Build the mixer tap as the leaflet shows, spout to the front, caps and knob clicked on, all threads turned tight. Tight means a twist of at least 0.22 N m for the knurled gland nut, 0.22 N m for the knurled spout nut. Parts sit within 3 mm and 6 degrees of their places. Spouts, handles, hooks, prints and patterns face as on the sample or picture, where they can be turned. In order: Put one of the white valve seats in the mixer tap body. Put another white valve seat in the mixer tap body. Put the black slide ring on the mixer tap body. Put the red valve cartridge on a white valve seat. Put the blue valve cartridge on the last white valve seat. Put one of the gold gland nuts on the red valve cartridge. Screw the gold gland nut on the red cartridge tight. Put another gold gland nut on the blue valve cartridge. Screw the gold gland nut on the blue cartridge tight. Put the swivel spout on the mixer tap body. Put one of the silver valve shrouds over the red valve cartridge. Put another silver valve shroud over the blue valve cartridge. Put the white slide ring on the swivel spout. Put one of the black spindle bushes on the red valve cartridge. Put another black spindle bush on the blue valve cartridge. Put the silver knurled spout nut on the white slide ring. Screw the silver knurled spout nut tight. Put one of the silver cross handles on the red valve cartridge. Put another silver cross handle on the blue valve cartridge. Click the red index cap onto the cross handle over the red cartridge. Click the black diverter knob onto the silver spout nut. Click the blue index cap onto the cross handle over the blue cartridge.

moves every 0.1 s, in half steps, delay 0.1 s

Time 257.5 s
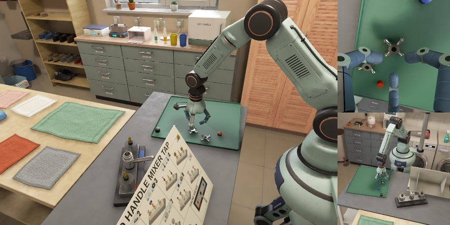C537 R526674458500600500538500592042t500471633i525514633m475514633e572548423

R500502500t500501500m501500500
R500516500t500503499i496498498m504498498
R501530501t500503500i497499500m503499500
R501540501t500504499i495497498m505497498
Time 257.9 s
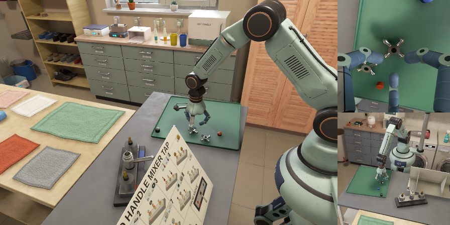C537 R526677458500600500538500592038t500473632i523513632m477513632e571548423

R501546501t500499501i500500501m500500501
R500538500t500503499i495497498m505497498
R500524500t500500501i501501501m499501501
R500510500
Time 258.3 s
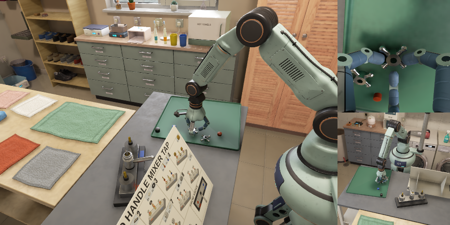C537 R526685459500600500538500592031t500475632i520511631m480511631e567554426

hold
Rt500499500
hold
Rt500505499i496498500m504498500
Rt500506500
Ri496498500m504497500
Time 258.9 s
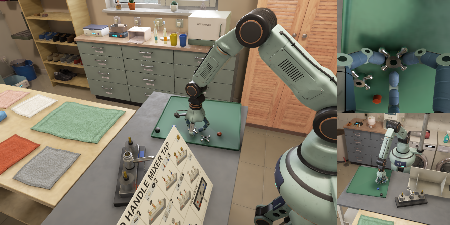C537 R526686459500600500538500592031t500477632i520512632m480512632e567554426

Rt500503500i496498500m504497500
Rt500498500i501500500m504497500
Ri501500500m504498500
Rm504498500
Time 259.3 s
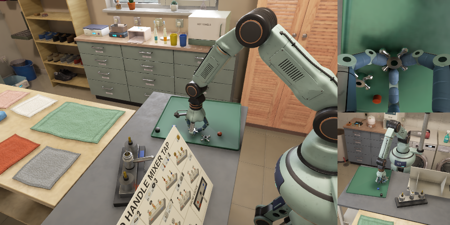C537 R526686459500600500538500592024t500480633i518511633m484509632e567554426

Rm504498500
Rm504498500
Rm504498500
Rm504497500
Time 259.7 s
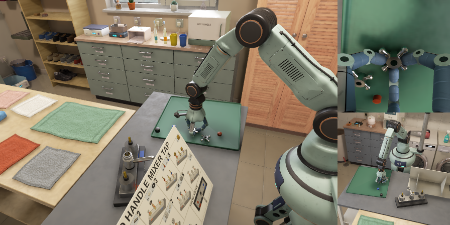C537 R526686459500600500538500592022t500478633i519511633m489507633e567554426

Rm504497500
Rm504497500
Rm504498500
Rt500504499i497498498m503499498
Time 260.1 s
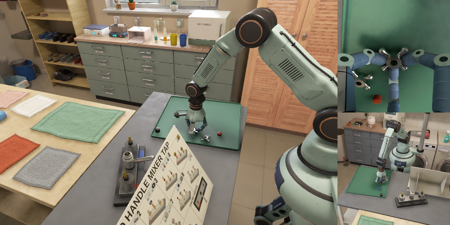C537 R526686459500600500538500592019t500478633i519511633m493503633e567554426

Rt500508497i491495495m507496494
Rt500511495i487492492m510494490
Rt500510494i487492491m510494490
R499498499t500508495i490492493m508496493
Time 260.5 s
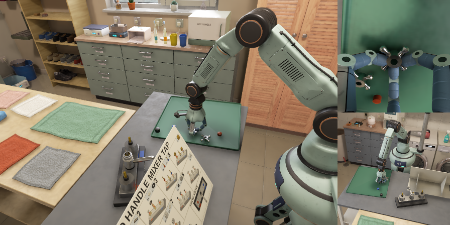C537 R526686459500600500538500592013t500481632i517511632m496502631e567554426

R494482495i491492494
R487466485500496500500t500506496i493493495m506497495
R465456458500492500500
R446450432500488500500
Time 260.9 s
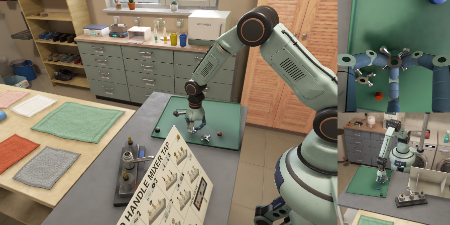C537 R525682457500600500537500593013t500481632i516511631m496502631e568552424

R432450417500484500500t500507496i492492494m507496494
R428452410499480501500t500508495i491491493m508496493
R426456409499480501500t500509494i489490492m510495492
R425458410500480500500
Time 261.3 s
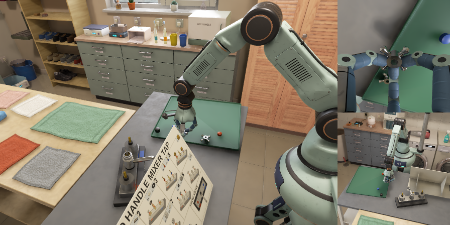C537 R509670438500600500524500597013t500481632i516511631m496502631e565547410

R425460410500478500500
R425460407499476501500m509495492
R426462409497476500500
R426462409499476499500
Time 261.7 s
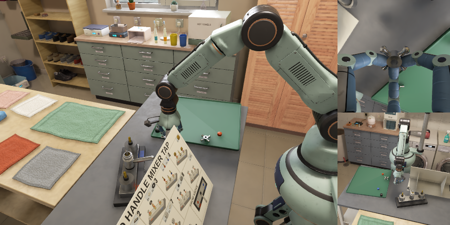C537 R492661418500600501507499600013t500481632i516511631m496502631e560549400

R425464407500478500500
R423464406499478501500
R425466407499478501500
R426468409499478501500
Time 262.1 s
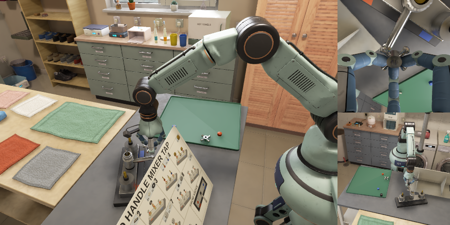C537 R475653398500600501490499599013t500481632i516511631m496502631e552556390

R431474416499480501500
R440480426499482501500
R455490446500484500500
R471498466500486500500
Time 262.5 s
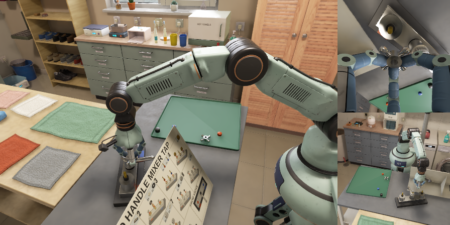C537 R461648380500600501475500597013t500481632i516511631m496502631e544568382

R486502482499492501500i490489492m509496493
hold
hold
hold
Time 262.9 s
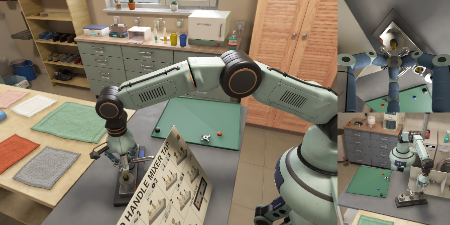C537 R458648377500600500471500596013t500481632i516511631m496502631e543570381

R499512501500498500500
R500526503
R502530504500498497500
R503528503500498497500
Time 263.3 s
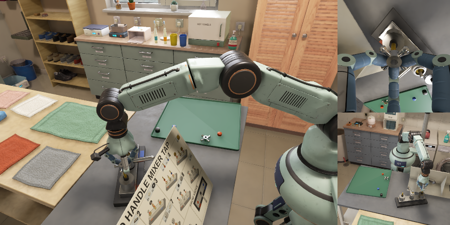C537 R458652378500600500470500595013t500481632i517511631m497502631e542572381

R501526501
R500520500
R500514500
R500512500
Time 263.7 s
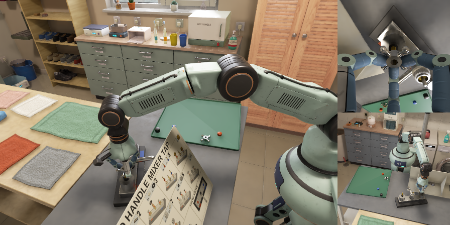C537 R458657378501600500469500595013t500481632i517510631m497502631e542574381

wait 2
Rt500507496i492492494m506497495
Rt500503499i497497499m502499499
Rt500499500i501500500m499501500
Rt500497500i503502500m497502500
Rt500495500i504503500m496502500
